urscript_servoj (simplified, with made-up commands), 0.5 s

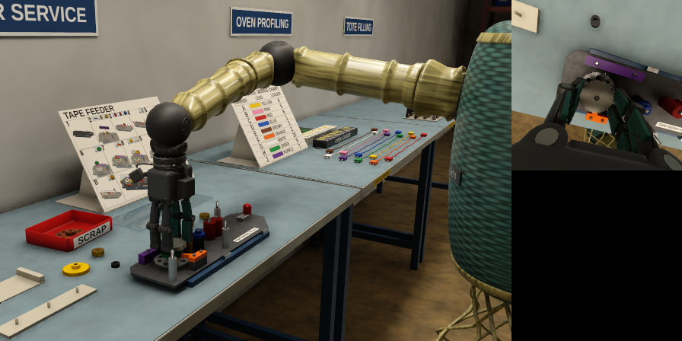R joints 98 29 75 99 95 79 -84, 745 -22 78, 0 -1 -100, -46 -89 1, 51. Torso joints 619. Base. Camera 550 985 488, 3 -97 -25, -100 -3 2
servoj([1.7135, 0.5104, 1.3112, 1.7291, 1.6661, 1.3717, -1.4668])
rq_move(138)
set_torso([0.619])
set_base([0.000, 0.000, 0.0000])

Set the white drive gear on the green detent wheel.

servoj([1.7035, 0.5087, 1.3024, 1.7290, 1.6553, 1.3588, -1.4639])
rq_move(160)
set_base([0.000, 0.000, -0.0002])
